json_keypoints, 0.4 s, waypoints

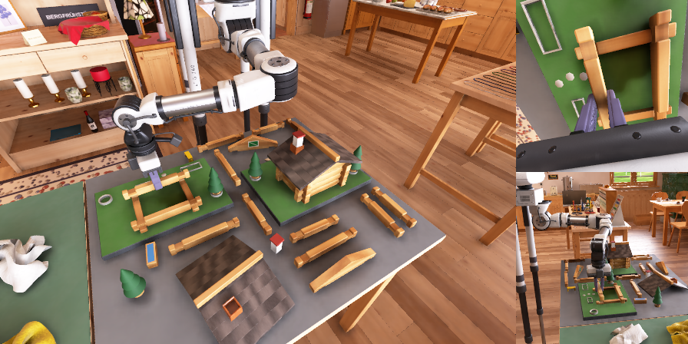R 574 -360 861, 0 0 -100, 99 15 0, 17. Base. Camera 1160 -268 1372, -69 26 -67, 35 94 0
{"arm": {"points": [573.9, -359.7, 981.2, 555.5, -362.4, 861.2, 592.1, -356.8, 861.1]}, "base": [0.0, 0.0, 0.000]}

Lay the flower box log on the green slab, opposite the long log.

{"arm": {"points": [572.5, -360.3, 966.0, 562.5, -361.7, 846.0, 582.3, -358.6, 846.0]}}
